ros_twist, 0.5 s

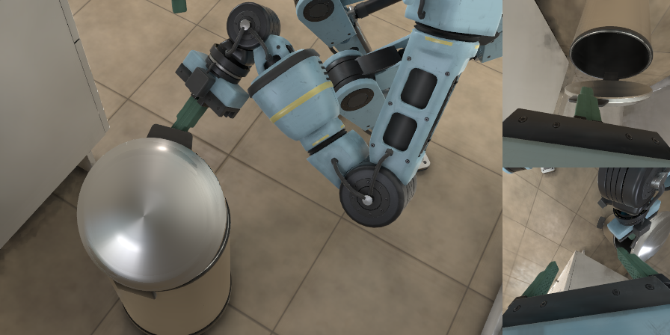R 496 61 655, 0 0 -100, 0 100 0, 110. L 528 221 480, 67 34 -66, -47 88 -3, 0. Camera 551 755 1263, -14 -49 -86, -97 22 3

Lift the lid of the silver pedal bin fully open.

right_twist: {linear: {x: 0.000, y: 0.000, z: 0.000}, angular: {x: 0.00, y: 0.00, z: 0.00}}
right_gripper: {position: 0.110}
left_twist: {linear: {x: 0.080, y: 0.139, z: 0.159}, angular: {x: -0.07, y: -0.01, z: -0.08}}
left_gripper: {position: 0.000}
